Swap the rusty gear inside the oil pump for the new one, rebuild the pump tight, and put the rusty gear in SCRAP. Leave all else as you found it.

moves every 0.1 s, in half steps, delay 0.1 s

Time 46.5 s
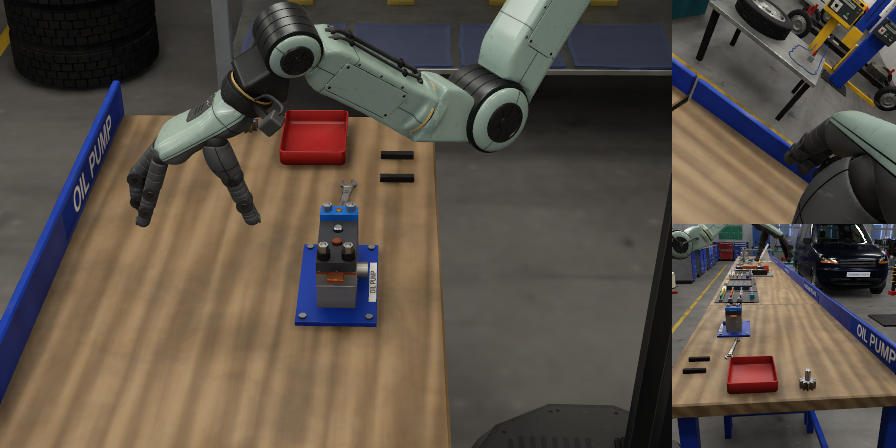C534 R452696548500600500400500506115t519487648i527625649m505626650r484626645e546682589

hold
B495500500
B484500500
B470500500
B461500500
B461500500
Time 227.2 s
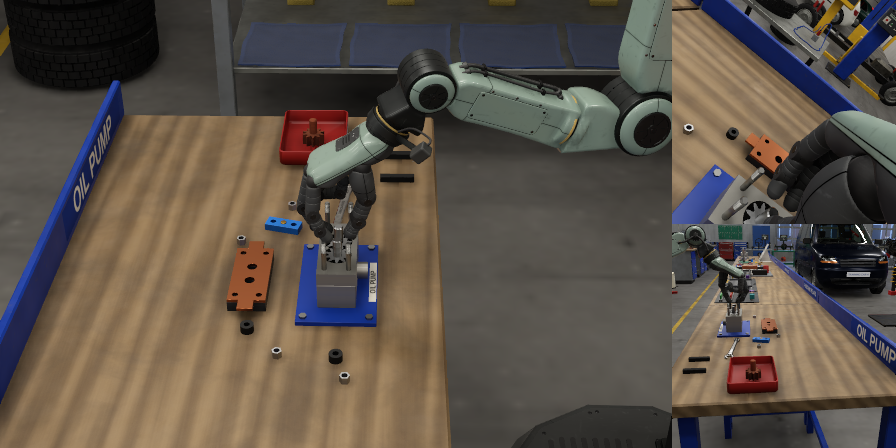C534 R497731591500600500400500501016t520539648i531574649m508574650r487549579e607699615

hold
hold
R500486500t500496500i500504500m500504500
R497472500t500492500i500507500m500508500
R484462501t500490500i500510500m500510500
R466462505t500489500i500511500m500511500
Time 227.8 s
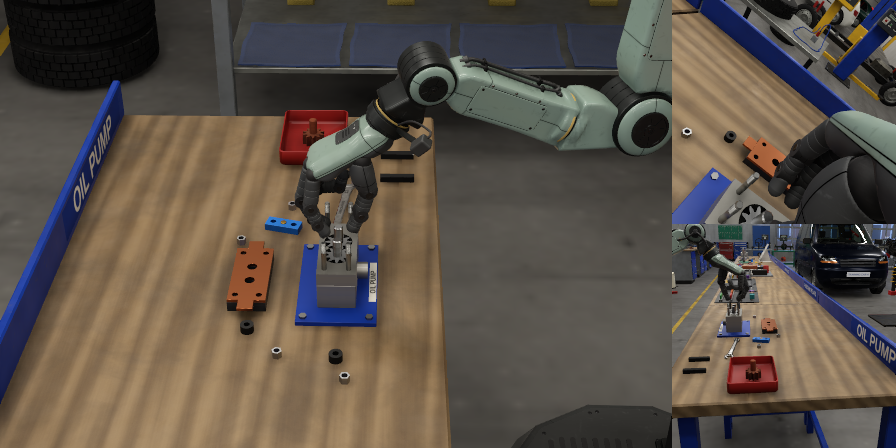C534 R496727591500600500400500501029t519532648i531580650m508580650r487549580e604699615

R443474511500502500500t500489500i500511500m500511500
R422492515t500489500i500511500m500511500
R411502517500504500500t500489500i500511500m500510500
R409506516500504500500i500507500m500507500
R412512516500504500500
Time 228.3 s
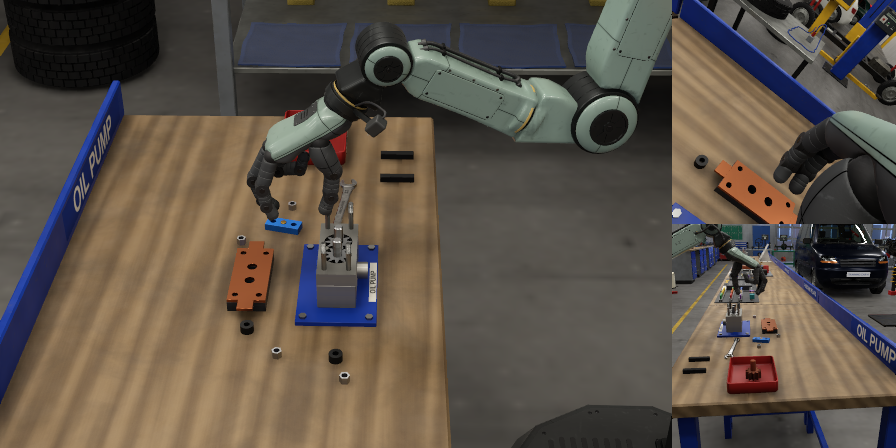C534 R477723595501600500400501503064t519515649i531598650m508598650r487549580e585695612

R419522516
R449550510
R478574504
R497578500
R503568500
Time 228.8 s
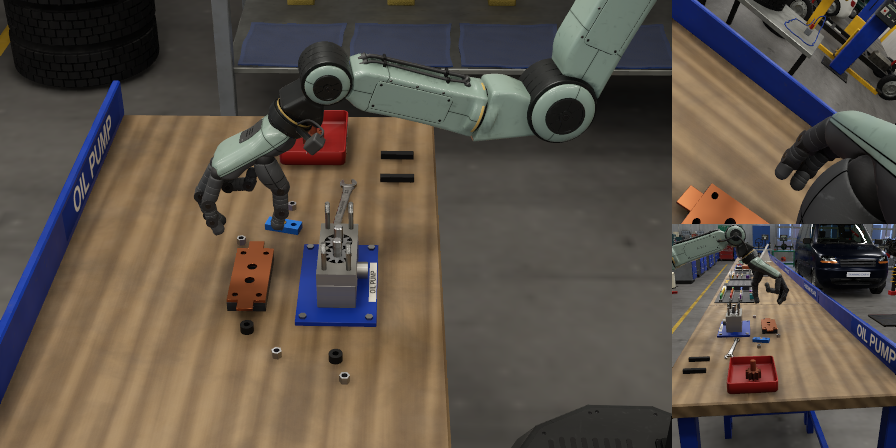C534 R462736598501600500400501505068t519513648i531599650m508600650r487549580e577692612

R503554500
R500536500
R500518500
hold
hold
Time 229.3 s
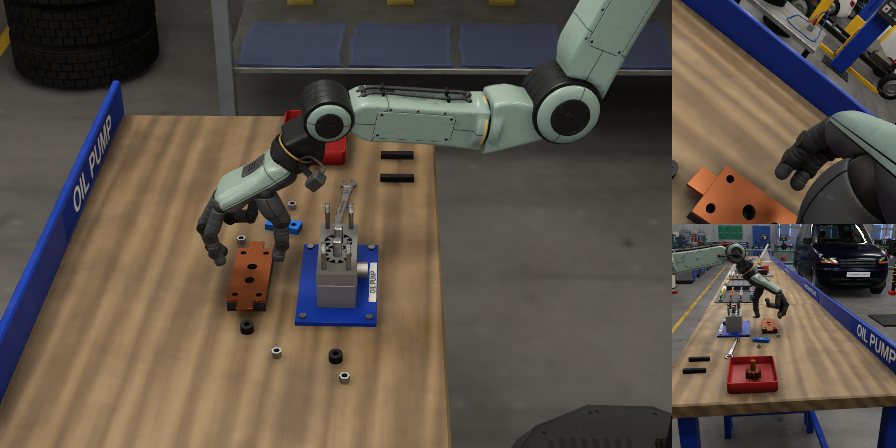C534 R463746598501600500400501505068t519513648i531599650m508600650r487549580e578692612

hold
R500514503500502500500
R501530506
R499534504
R499530502
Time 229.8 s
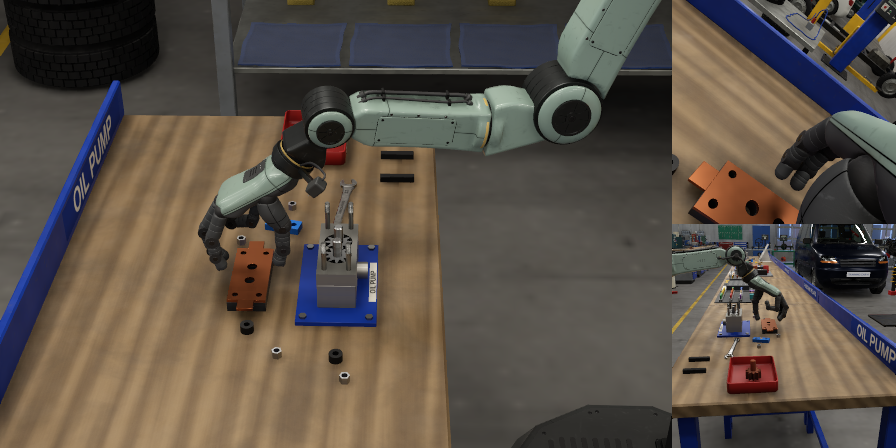C534 R463750598501600500400501505068t519513648i531599650m508600650r487549580e578692613

R500524500
R500516500
R500508500
hold
hold
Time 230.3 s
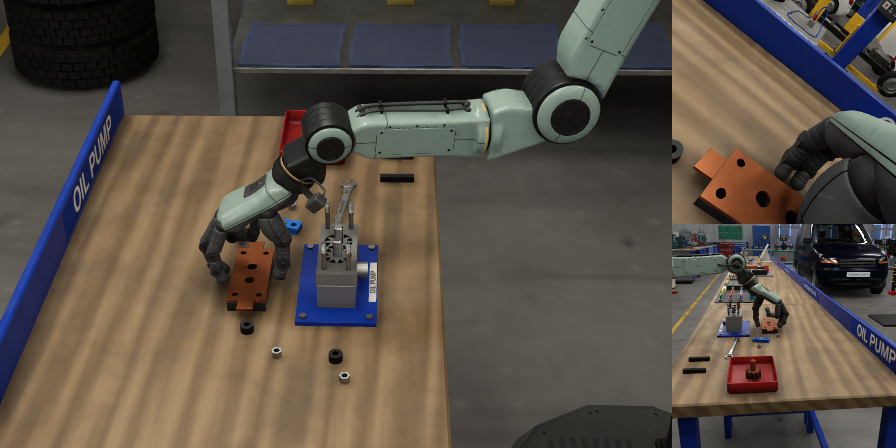C534 R463755598500600500400500506068t519513648i531599650m508600650r487549580e578692613

hold
Rt500505500i500496500m500497500
Rt500506500i500495500m500495500
Rt500506500i500495500m500495500
Rt500504500i500495500m500495500
Rt500499500i500495500m500495500
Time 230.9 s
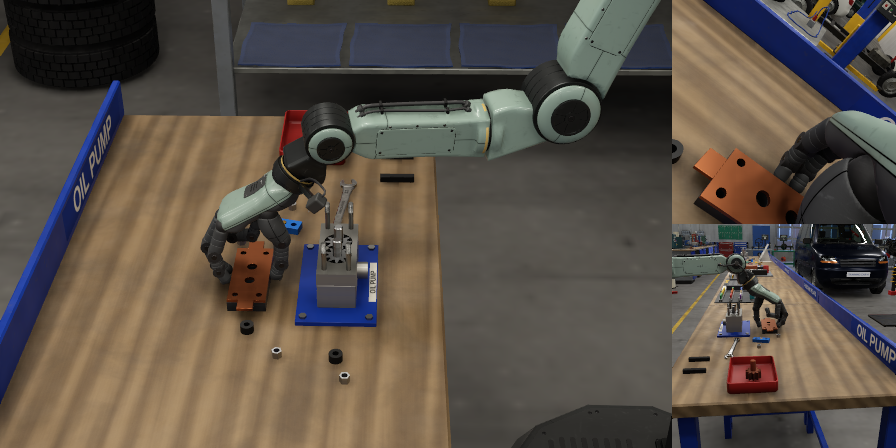C534 R463755598500600500400500506057t519518649i531594650m508594650r487549580e578692613

Ri500499500m500495500
Rt500503500i500499500m500499500
Rt501509499i500497499m500497499r500500497
Rt501513498i499494499m500495498r500500496
Rm500494498
Rt500512499i499492500m500493499r500500497
